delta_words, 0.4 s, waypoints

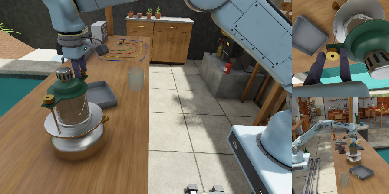R -195 225 460, 0 100 0, -9 0 -100, 33. Base. Camera 460, 3 55 84, 100 -5 0

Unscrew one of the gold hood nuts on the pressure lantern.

R left 12 down 1 away 7 cw 52 B500500500
